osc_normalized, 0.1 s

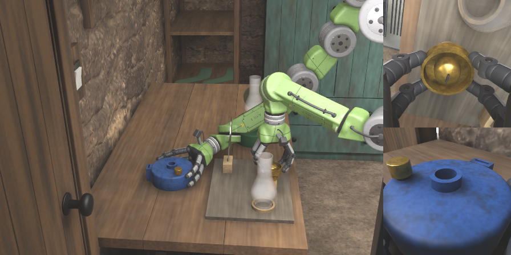R 634 17 30, 67 71 -21, 73 -68 0, 126, tips 18 -76 145, 18 74 146, -18 73 147, -18 -74 146. L 322 78 97, 0 0 -100, 96 26 0, 44, tips 19 30 146, 18 -30 146, -18 -29 146, -18 30 146. Base. Camera 381 1345 825, 13 -89 -43, -99 -13 -3

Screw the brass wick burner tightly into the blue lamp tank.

[0.000, 0.000, 0.000, 0.000, 0.000, 0.000, -0.89, 0.000, 0.000, 0.000, 0.000, 0.000, 0.000, 0.000, 0.000, 0.000, 0.000, 0.000, 0.000, 0.001, -0.002, 0.057, 0.001, 0.001, 0.028, 0.54, 0.000, 0.000, 0.000, 0.000, 0.000, 0.000, 0.000, 0.000, 0.000, 0.000, 0.000, 0.000, 0.000, 0.000, 0.000]
